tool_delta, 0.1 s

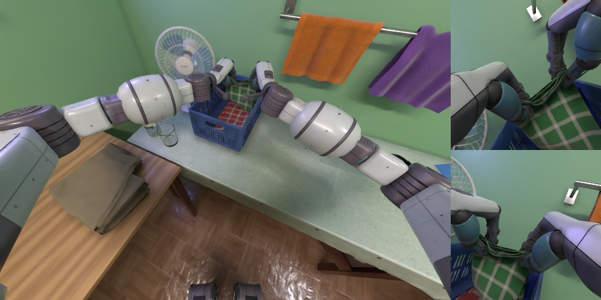R 129 407 680, -15 69 70, 13 -69 71, 0, tips 22 45 153, 31 64 155, 6 64 154. L 33 427 726, 35 73 59, -31 68 -66, 1, tips 22 -41 155, 30 -63 155, 5 -62 155. Base. Head 0 54. Camera 1381, 0 81 58, 100 0 0

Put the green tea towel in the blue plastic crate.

R504486499505499502500t504537483i498474487m501489494 L499514498495501500499t499489498i500502499m500503499 B500500500
